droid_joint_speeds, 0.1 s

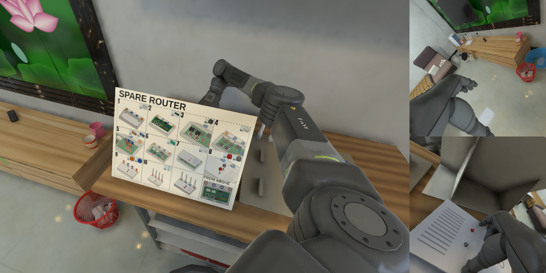R joints 87 51 -84 40 120 -102 -113, 506 -444 59, -4 -1 -100, -25 97 0, 63, tips 15 -6 125, 15 100 125, 6 43 74, -10 40 66, -22 39 60. L joints 85 103 -32 127 99 -95 37, 298 417 327, 0 0 -100, -98 -17 0, 96, tips 15 12 123, 21 -106 124, 4 -106 125, -13 -107 122, -28 -104 102. Torso joints 221. Base. Head -39 40. Camera 113 -54 530, 52 -48 -71, -63 -77 7

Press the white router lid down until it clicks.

[0.00, -0.01, 0.00, -0.02, 0.00, 0.00, -0.01, 0.36, -0.002, -0.024, -0.010, -0.003, 0.019, -0.002, 0.000, 0.000, 0.000, 0.000, 0.000, 0.000, 0.000, 0.000, 0.000, 0.00, -0.01, 0.00, 0.00, -0.01, 0.00, 0.01, 0.00, 0.000, 0.000, 0.000, 0.000, 0.000, 0.000, 0.000, 0.000, 0.000, 0.000, 0.000, 0.000, 0.000, 0.000, 0.000, 0.001, 0.000, 0.000, 0.00, 0.00, 0.00]
